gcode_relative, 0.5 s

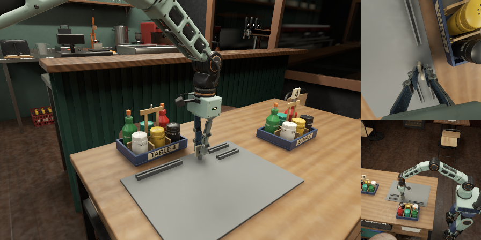R 643 10 54, 0 0 -100, 4 100 0, 19. Base. Camera 181 -465 416, 57 73 -37, 79 -61 2

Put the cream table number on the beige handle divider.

G91 G1 X0.0 Y0.0 Z0.0 A0.0 B0.0 C0.0 S0.0
